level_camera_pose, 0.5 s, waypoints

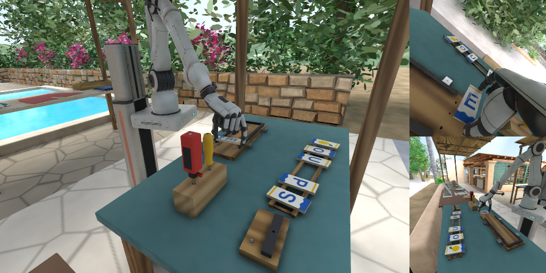R 88 335 755, 0 100 -7, 84 -4 -54, 71, tips 21 4 177, 22 129 179, 9 64 89, -14 60 80, -31 59 73. Base. Camera 419, -1 39 92, 100 4 0
R522584439500600493584496446071t500500500i500500500m500500500r500500500l500500500 B500500500

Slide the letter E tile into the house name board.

R515588443498600494584498445056t502532499i501469499l501500500
